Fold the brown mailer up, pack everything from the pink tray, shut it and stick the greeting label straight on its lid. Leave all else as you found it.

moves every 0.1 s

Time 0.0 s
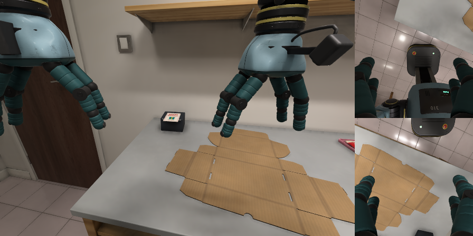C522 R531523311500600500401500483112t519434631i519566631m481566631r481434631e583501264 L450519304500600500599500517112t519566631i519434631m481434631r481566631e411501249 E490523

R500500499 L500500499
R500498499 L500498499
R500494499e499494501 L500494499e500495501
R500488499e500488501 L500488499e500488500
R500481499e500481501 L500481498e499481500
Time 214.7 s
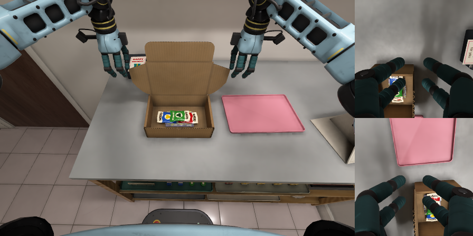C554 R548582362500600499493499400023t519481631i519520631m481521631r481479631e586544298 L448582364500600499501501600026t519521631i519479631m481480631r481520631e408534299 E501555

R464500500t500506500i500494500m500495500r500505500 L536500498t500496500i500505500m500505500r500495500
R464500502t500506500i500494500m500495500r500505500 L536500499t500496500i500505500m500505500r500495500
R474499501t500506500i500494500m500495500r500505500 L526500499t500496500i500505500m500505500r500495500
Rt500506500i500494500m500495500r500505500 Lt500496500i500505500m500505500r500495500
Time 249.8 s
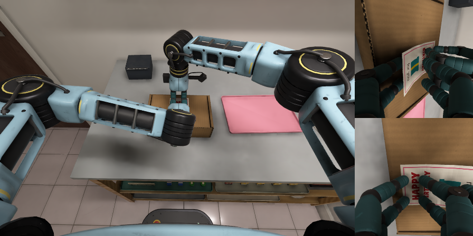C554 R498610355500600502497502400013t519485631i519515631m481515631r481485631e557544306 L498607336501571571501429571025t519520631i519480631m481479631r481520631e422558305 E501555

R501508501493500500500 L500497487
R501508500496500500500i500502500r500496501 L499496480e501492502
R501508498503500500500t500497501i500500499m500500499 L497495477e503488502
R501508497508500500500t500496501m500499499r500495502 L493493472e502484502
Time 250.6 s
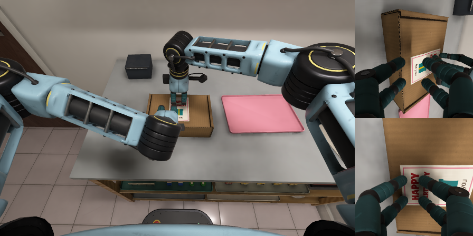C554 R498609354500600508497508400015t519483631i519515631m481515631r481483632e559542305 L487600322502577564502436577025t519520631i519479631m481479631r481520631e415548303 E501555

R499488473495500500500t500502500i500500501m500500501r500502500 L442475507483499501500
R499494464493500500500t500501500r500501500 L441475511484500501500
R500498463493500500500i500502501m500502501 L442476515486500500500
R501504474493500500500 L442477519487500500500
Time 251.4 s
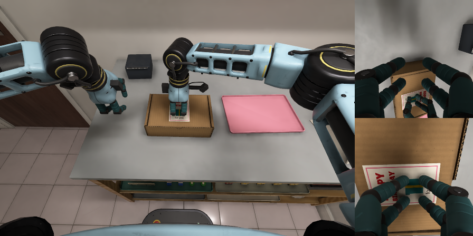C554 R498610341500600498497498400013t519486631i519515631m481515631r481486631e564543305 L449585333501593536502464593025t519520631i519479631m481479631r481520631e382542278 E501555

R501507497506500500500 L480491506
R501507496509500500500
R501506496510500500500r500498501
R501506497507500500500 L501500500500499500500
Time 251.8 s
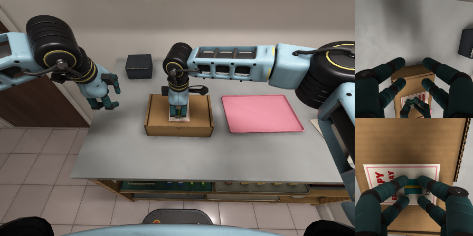C554 R498610341500600508497508400012t519485631i519513630m481513630r481485631e566542305 L445584334501594534502466594025t519520631i519479631m481479631r481520631e380541276 E501555

R501506499i500503501
Rm500503502
Ri500505502m500504502r500501500
Rm500505502
Ri500506503
R502498500t500495500i500512503m500511503r500495500 Lt500512500i500488500m500488500r500512500
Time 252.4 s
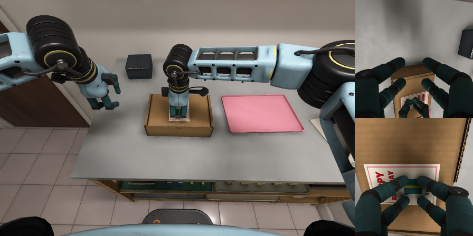C554 R498610341500600509497509400012t519485631i519513630m481513630r481485631e566541305 L445584334501594534502466594025t519520631i519479631m481479631r481520631e380541276 E501555

R504485499501502500500i500513503m500513503 Lt500515500i500485500m500485500r500515500
R518478492501511500500i500514503m500513503e518484495 Lt500513500
R540479480501526501500i500505500m500505500e538481489 L501499498
R560486470500539502500i500498499m500498499
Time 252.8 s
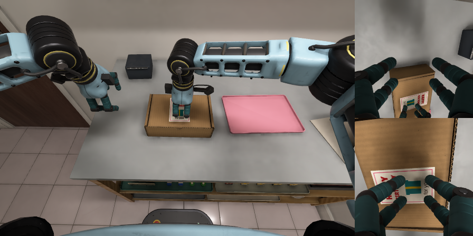C554 R503606338501599510486510402029t519480631i519525633m481525633r481480631e572537303 L445585333501594534502466594053t519535631i519466631m481466631r481534631e380541275 E501555

R571492465499546503500i500495499m500496499
R575494465499549503500i500496499
R575495464498550503500m500498499
R575497464498550502500
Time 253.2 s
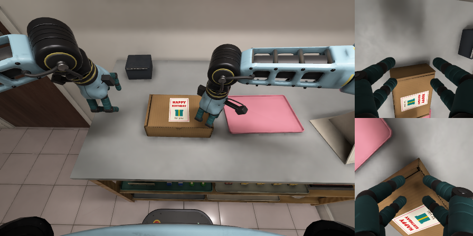C554 R526603327502600509437509423025t519480631i519521631m481521632r481480631e595535292 L445585334501594534502466594055t519535631i519465631m481465631r481535631e380542275 E501555

R574500464498550502500
R574505464498550502500
R574511464498550502500
R574515464499549502500
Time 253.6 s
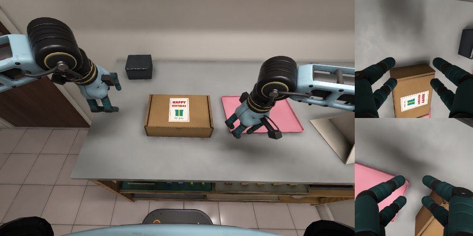C554 R551605315503600507405505470024t519480631i519520631m481520631r481480631e614539272 L445585334501594534502466594055t519535631i519465631m481465631r481535631e379542275 E501555

R573516464499549502500
R573517464498549502500
R573517464498549502500
R573517464498549502500e504523416
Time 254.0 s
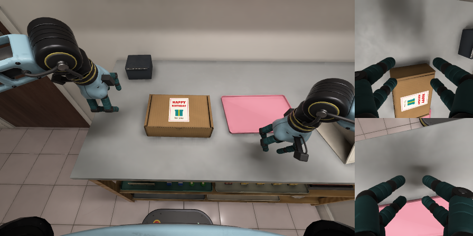C554 R572609305502600504402502519024t519480631i519520631m481520631r481480631e624547244 L445585334501594534502466594055t519535631i519465631m481465631r481535631e379542276 E501555

R574517464499550501500e495522422
R560514469499541501500
R537509480499526500500
R516504490
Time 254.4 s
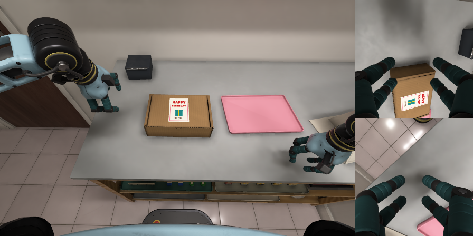C554 R596615294501600502426499567024t519480631i519520631m481520631r481480631e622553222 L445585334501594534502466594055t519535631i519465631m481465631r481535631e379542276 E501555

hold
hold
hold
hold
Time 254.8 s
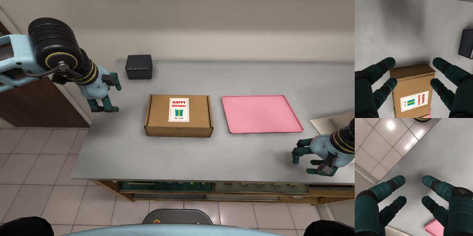C554 R597615293502600501428500570024t519480631i519520631m481520631r481480631e622554221 L445585334501594534502466594055t519535631i519465631m481465631r481535631e380542276 E501555

hold
R500500499
L499499499
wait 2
Re501496500
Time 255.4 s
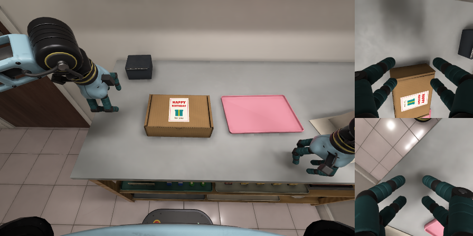C554 R597616293502600501428501570024t519480631i519520631m481520631r481480631e622554221 L445585334501594534502466594055t519535631i519465631m481465631r481535631e379542276 E501555

Re502488502
Re503480504
Re503478506
Re502478505 Le501499500
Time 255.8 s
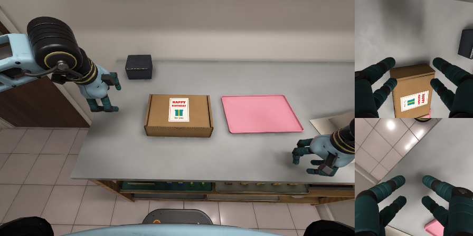C554 R597616293502600501428501570024t519480631i519520631m481520631r481480631e622548222 L445585334501594534502466594055t519535631i519465631m481465631r481535631e379542276 E501555

Re500478507
Re500478507
Re500478506
Re499478508
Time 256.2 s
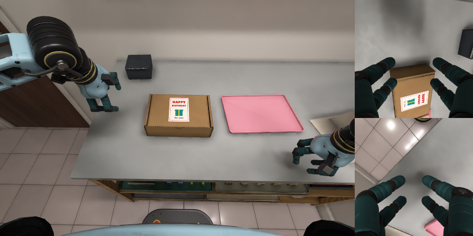C554 R597615293502600501428501570024t519480631i519520631m481520631r481480631e622541223 L445585334501594534502466594055t519535631i519465631m481465631r481535631e379541276 E501555

Re499478506
Re498476507
Re497476509
Re496474510
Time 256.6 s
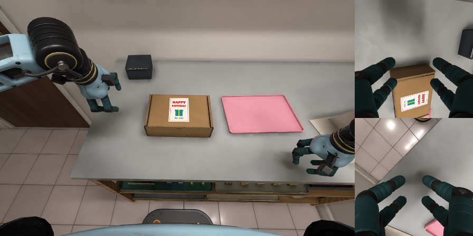C554 R597615293502600501428501570024t519480631i519520631m481520631r481480631e622533226 L445585334501594534502466594055t519535631i519465631m481465631r481535631e379541276 E501555

Re495475511
hold
hold
hold
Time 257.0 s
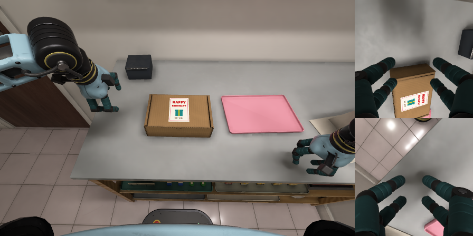C554 R597615293502600501428501570024t519480631i519520631m481520631r481480631e620527228 L445585334501594534502466594055t519535631i519465631m481465631r481535631e379541276 E501555

hold
hold
B500500502
B499498509
B497495520
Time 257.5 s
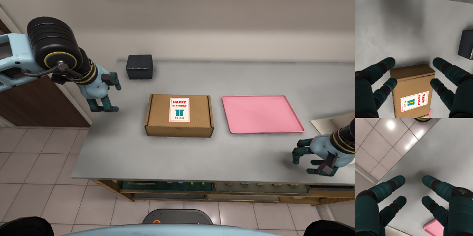C554 R597615293502600501428501570024t519480631i519520631m481520631r481480631e620527228 L445585334501594534502466594055t519535631i519465631m481465631r481535631e380541276 E501555

B495491532
B493488542
B492486552
B492484561
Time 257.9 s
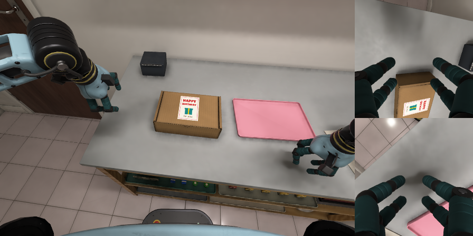C554 R597615293502600501428501570024t519480631i519520631m481520631r481480631e620526228 L445585334501594534502466594055t519535631i519465631m481465631r481535631e379541276 E501555

L499500499 B491482568
B490481573
B489480577
B489479579
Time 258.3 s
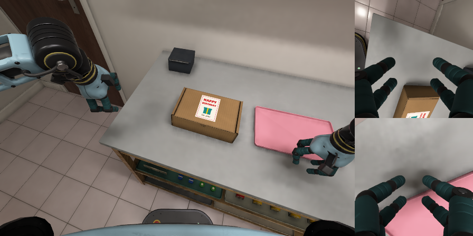C554 R597615293502600501428501570024t519480631i519520631m481520631r481480631e620527228 L445585334501594534502466594055t519535631i519465631m481465631r481535631e379541275 E501555

B489479579
B490479578
B490480575
B490481570
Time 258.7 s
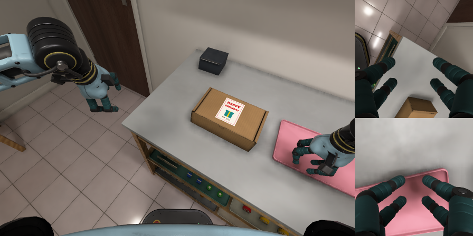C554 R597615293502600501428501570024t519480631i519520631m481520631r481480631e620527228 L445585334501594534502466594055t519535631i519465631m481465631r481535631e379541276 E501555

B491483564
B492485556
B493488547
B495491537
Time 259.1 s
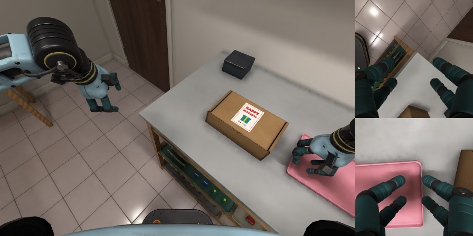C554 R597615293502600501428501570024t519480631i519520631m481520631r481480631e620527229 L445585334501594534502466594055t519535631i519465631m481465631r481535631e379541276 E501555

B496493526
B498496515
hold
hold
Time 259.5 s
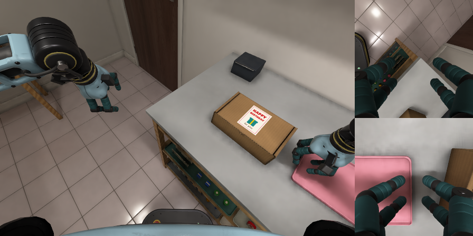C554 R597615294502600501428501570024t519480631i519520631m481520631r481480631e620527229 L445585334501594534502466594055t519535631i519465631m481465631r481535631e379541276 E501555

hold
hold
hold
R501512495
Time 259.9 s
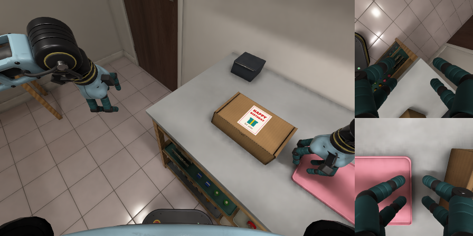C554 R597615293502600501428501570024t519480631i519520631m481520631r481480631e620527228 L445585334501594534502466594055t519535631i519465631m481465631r481535631e379541275 E501555

R502523491501501500500
R502527491
R501524494
R500521497
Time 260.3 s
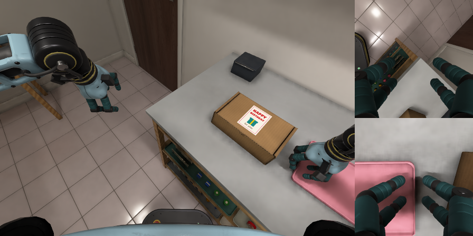C554 R598623291502600502429500570024t519480631i519520631m481520631r481480631e621528230 L445585334501594534502466594055t519535631i519465631m481465631r481535631e379541275 E501555

R499519499
R499513499
hold
hold
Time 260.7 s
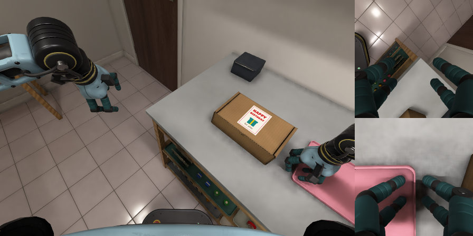C554 R598628291502600502429500570024t519480631i519520631m481520631r481480631e622530232 L445585334501594534502466594055t519535631i519465631m481465631r481535631e379541276 E501555

hold
hold
Rt500504500i500495500m500496500r500506499
Rr500506500
Rt500505500i500495500m500496500r500506500
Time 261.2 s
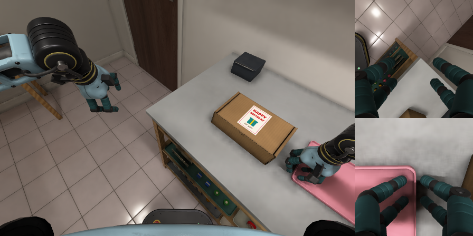C554 R598628291502600502429500570018t519483631i519517631m481517631r481484631e622530232 L445585334501594534502466594055t519535631i519465631m481465631r481535631e379541276 E501555

Rt500505500i500495500m500496500r500505500
Ri500495500m500496500r500506500
Rt500504500i500495500m500496500r500506500
Rt500504500i500495500m500496500r500505500
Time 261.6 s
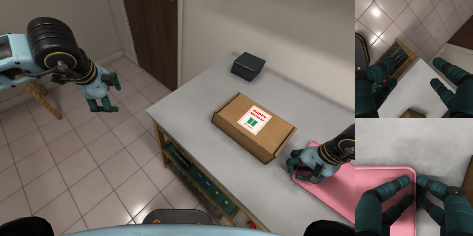C554 R598628291502600502429500570008t519487631i519511631m481513631r481491631e622530232 L445585334501594534502466594055t519535631i519465631m481465631r481535631e379541276 E501555

Rt500504500i500495500m500496500r500506500
Rt500504500i500499500m500496500
Rt500504500m500496500
Rt500504500m500498500r500500499
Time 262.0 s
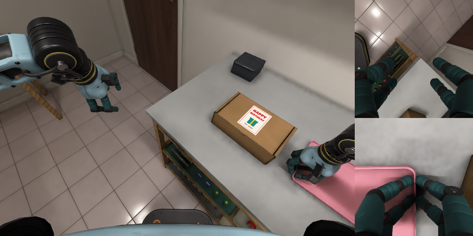C554 R598628291502600502429500571002t519492631i519510632m481510631r481493632e622530232 L445585334501594534502466594055t519535631i519465631m481465631r481535631e379541276 E501555

Rt500504500m500501500
Rt500504498i500491496m500492496r500510495
Rt500513493i500476487m500476487r500525486
Rt500521486i500465476m500465476r500535475
Rt500522485i500463473m500464473r500537472
Rt500521486
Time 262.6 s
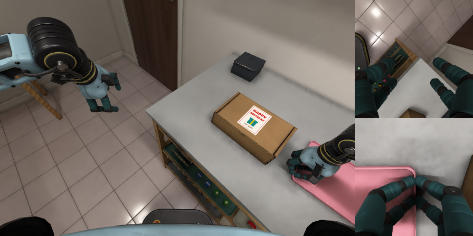C554 R598628291502600502429500571000t519495629i519508630m481508630r481496630e622530232 L445585334501594534502466594055t519535631i519465631m481465631r481535631e379541276 E501555

hold
Rm500465474
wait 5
R502499501
R513499506
R526499513499500499500
R536499517499501499500
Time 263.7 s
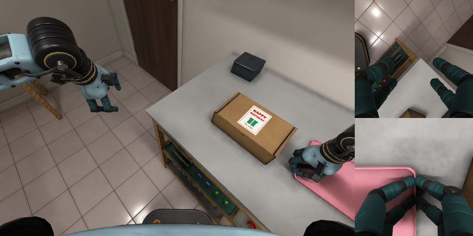C554 R602628293502600502429500571000t519495629i519508630m481508630r481496631e622531232 L445585334501594534502466594055t519535631i519465631m481465631r481535631e379541276 E501555

R540499519498501499500
R541499519498501498500
R541499519
R540500519499500498500
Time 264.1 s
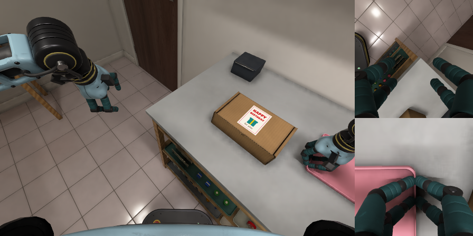C554 R615628300504600500430503571000t519495629i519508630m481508630r481496631e623535234 L445585334501594534502466594055t519535631i519465631m481465631r481535631e379541275 E501555

R540499517499500498500
R540499506499501498500
R538499492499501498500
R537499480499500498500
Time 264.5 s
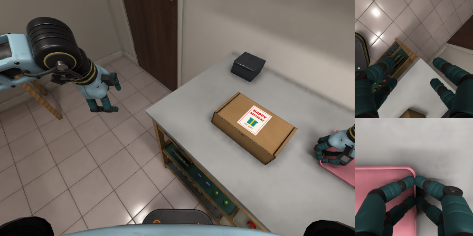C554 R629628303505600498431504572000t519495629i519507630m481508630r481496631e623537236 L445585334501594534502466594055t519535631i519465631m481465631r481535631e379541275 E501555

R537499474498500498500
R536499472498500498500
R536500472
R536500471498500498500
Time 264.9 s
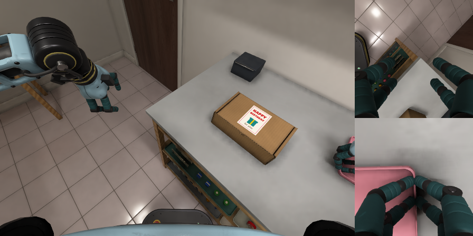C554 R640628295506600497431507572000t519494629i519507630m481508630r481496631e622532233 L445585334501594534502466594055t519535631i519465631m481465631r481535631e379541275 E501555

R537500471
R537500471498500498500
R537500471
R536500472498500498500
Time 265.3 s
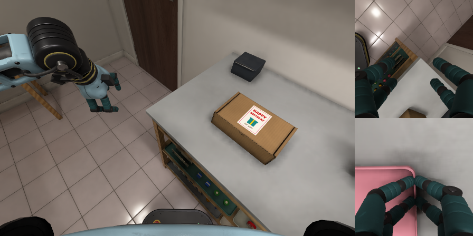C554 R654628285508600496430509571000t519494629i519507630m481508630r481496631e622530231 L445585334501594534502466594055t519535631i519465631m481465631r481535631e379541276 E501555

R536500471
R536500471498501498500e501504497
R537500471498501498500e501506496
R537500472
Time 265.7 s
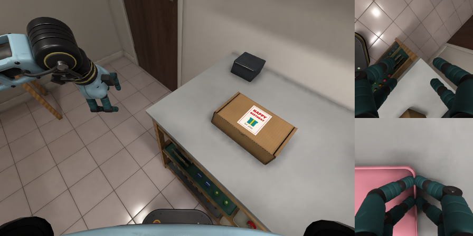C554 R666628275509599494431511572000t519494629i519507630m481508630r481496631e621530229 L445585334501594534502466594055t519535631i519465631m481465631r481535631e379541276 E501555

R536500472498500498500
R536500472498500498500
R536500472498500498500
R536500471498500498500
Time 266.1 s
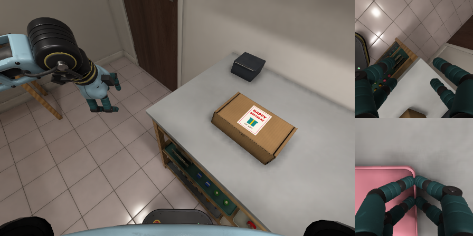C554 R679628266511599493431513571000t519494629i519507630m481508630r481496631e622533230 L445585334501594534502466594055t519535631i519465631m481465631r481535631e379541276 E501555

R537500471498500498500
R536500471498500498500
R536500471
R536501471498500498500
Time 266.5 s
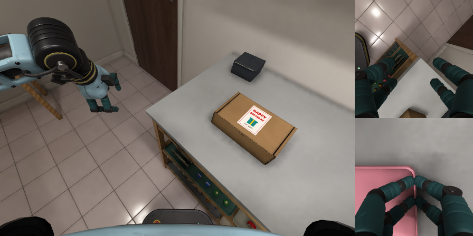C554 R691628257512599491431514571000t519494629i519507630m481508630r481496631e623539232 L445585334501594534502466594055t519535631i519465631m481465631r481535631e379541276 E501555

R534501473498500498500
R525501481
hold
hold
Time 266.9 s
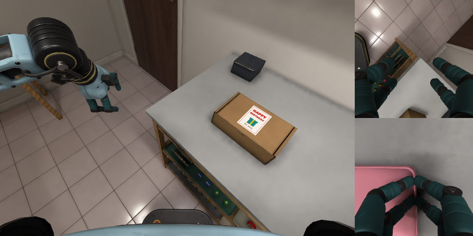C554 R700628250513599491431516571000t519494629i519507630m481508630r481496631e624547237 L445585334501594534502466594055t519535631i519465631m481465631r481535631e379541276 E501555

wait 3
Rt500511494i500481489m500480489r500521488
Rt500501500i500500501m500501500r500501500
Rt500498500i500502500m500502500r500498500
R499501499t500496500i500504500m500504500r500496500
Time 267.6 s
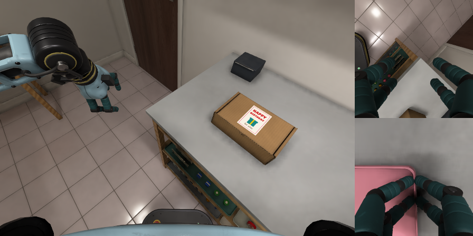C554 R701628250514599490431517571000t519493630i519509631m481510631r481494632e624547237 L445585334501594534502466594055t519535631i519465631m481465631r481535631e379541276 E501555

Rt500492500i500507499m500507500r500489499
Rt500491500i500508499m500509500r500489499
Rt500494501i500507501m500505501r500491500
Ri500507501r500496500
